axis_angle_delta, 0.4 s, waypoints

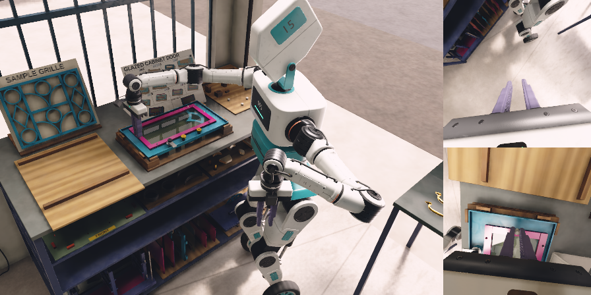R 618 -265 94, 0 0 -100, 43 -90 0, 14. L 261 420 168, 0 0 -100, -98 22 0, 27. Base. Camera 652 1183 1123, -23 -76 -61, -97 26 4

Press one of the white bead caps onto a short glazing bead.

right position: -0.6 -0.3 -0.1; gripper: 0.0
left position: 0.0 0.0 0.0
base: 0.0 0.0 0.0
